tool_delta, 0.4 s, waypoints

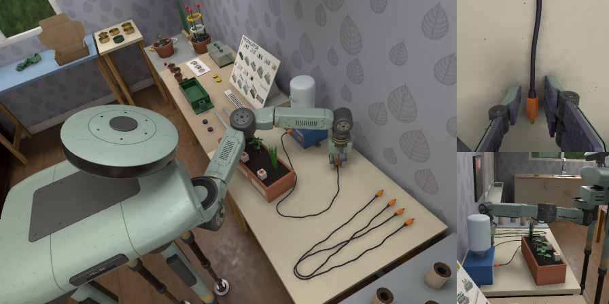R 273 982 795, 0 100 0, -99 0 14, 28. Base. Camera 1001, -14 71 69, 98 20 0

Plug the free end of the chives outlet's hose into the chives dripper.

R500500500501500500472 B500500500
